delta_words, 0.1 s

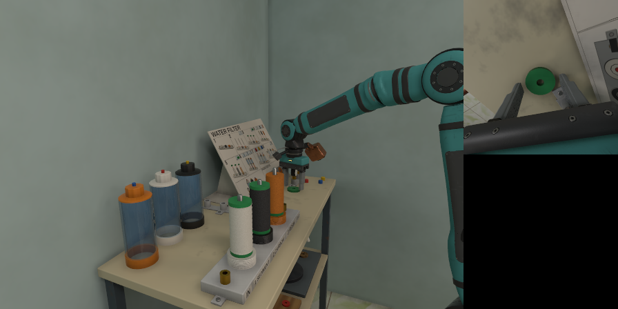R 235 398 1130, 0 100 0, -68 0 74, 63. Camera 421, -1 23 97, 100 3 0

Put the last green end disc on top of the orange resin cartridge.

R down 11
